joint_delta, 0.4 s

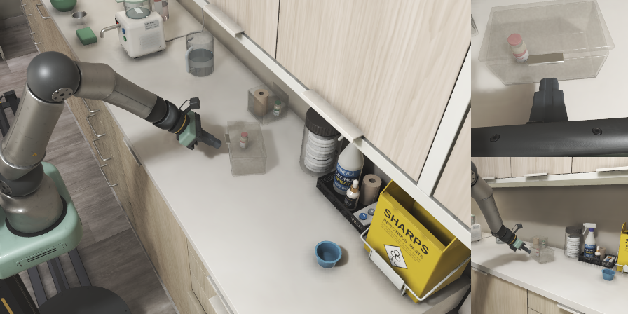R joints 55 27 61 131 -117 40 122, 564 -91 67, 70 -32 -64, -42 -91 0, 0. Torso joints 531. Base. Camera 78 -1027 1024, 37 62 -69, 86 -50 0

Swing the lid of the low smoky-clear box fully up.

R497492492463538474451500 B500500500
